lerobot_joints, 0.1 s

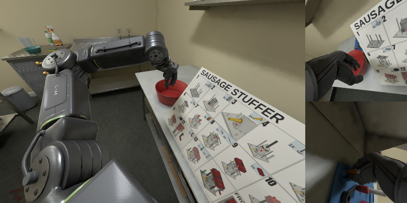R joints 76 32 -85 62 124 -56 -114, 636 -107 31, 48 23 -85, -44 90 0, 7, tips 13 29 104, 21 49 106, 5 50 105, -8 34 52, -17 33 47. L joints 127 68 -107 118 82 -75 51, 493 271 257, -1 0 -100, -100 0 1, 21, tips 12 -23 105, 20 -56 106, 5 -56 106, -8 -34 55, -18 -33 50. Torso joints 640. Base. Head 41 40. Camera 118 56 519, 58 49 -65, 65 -76 0
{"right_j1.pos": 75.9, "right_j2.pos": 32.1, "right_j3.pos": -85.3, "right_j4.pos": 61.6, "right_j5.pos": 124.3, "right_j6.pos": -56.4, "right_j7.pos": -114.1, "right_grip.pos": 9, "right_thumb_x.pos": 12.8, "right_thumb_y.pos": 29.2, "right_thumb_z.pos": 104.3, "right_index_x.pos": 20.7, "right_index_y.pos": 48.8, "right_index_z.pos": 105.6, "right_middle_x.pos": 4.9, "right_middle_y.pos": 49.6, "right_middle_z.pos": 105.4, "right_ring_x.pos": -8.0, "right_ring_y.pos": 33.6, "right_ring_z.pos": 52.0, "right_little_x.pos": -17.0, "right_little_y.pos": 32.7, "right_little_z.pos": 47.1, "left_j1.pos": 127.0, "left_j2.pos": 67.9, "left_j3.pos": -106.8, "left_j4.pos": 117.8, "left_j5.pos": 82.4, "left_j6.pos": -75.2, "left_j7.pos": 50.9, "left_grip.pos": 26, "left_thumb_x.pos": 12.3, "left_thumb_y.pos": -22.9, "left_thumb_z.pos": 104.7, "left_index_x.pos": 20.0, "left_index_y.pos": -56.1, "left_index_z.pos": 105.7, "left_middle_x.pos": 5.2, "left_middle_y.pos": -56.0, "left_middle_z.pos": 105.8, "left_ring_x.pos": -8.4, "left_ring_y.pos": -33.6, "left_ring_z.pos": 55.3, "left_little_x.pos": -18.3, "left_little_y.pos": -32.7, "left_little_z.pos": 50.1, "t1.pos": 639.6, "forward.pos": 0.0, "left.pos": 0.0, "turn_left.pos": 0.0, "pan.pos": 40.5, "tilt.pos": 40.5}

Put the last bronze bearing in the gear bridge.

{"right_j1.pos": 75.9, "right_j2.pos": 32.1, "right_j3.pos": -85.3, "right_j4.pos": 61.6, "right_j5.pos": 124.3, "right_j6.pos": -56.4, "right_j7.pos": -114.1, "right_grip.pos": 0, "right_thumb_x.pos": 13.8, "right_thumb_y.pos": 43.0, "right_thumb_z.pos": 99.9, "right_index_x.pos": 18.6, "right_index_y.pos": 42.7, "right_index_z.pos": 103.6, "right_middle_x.pos": 4.6, "right_middle_y.pos": 44.6, "right_middle_z.pos": 103.3, "right_ring_x.pos": -8.0, "right_ring_y.pos": 33.6, "right_ring_z.pos": 49.4, "right_little_x.pos": -17.1, "right_little_y.pos": 32.7, "right_little_z.pos": 44.6, "left_j1.pos": 127.0, "left_j2.pos": 67.9, "left_j3.pos": -106.8, "left_j4.pos": 117.8, "left_j5.pos": 82.4, "left_j6.pos": -75.2, "left_j7.pos": 50.9, "left_grip.pos": 26, "left_thumb_x.pos": 12.2, "left_thumb_y.pos": -22.9, "left_thumb_z.pos": 104.8, "left_index_x.pos": 19.9, "left_index_y.pos": -55.3, "left_index_z.pos": 105.7, "left_middle_x.pos": 5.2, "left_middle_y.pos": -56.0, "left_middle_z.pos": 105.8, "left_ring_x.pos": -8.5, "left_ring_y.pos": -33.6, "left_ring_z.pos": 55.3, "left_little_x.pos": -18.1, "left_little_y.pos": -32.7, "left_little_z.pos": 50.3, "t1.pos": 639.6, "forward.pos": 0.0, "left.pos": -0.1, "turn_left.pos": 0.0, "pan.pos": 40.4, "tilt.pos": 40.4}
